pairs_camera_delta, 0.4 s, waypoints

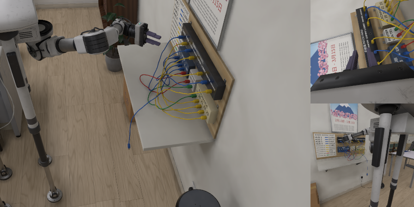R 14 -311 1598, 88 39 -29, -8 71 70, 27. Base. Camera 1988, 8 -72 -69

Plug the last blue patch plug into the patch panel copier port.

position x=+0 y=+0 z=+0 | base forward=-13 left=+9 turn_left=-2.6
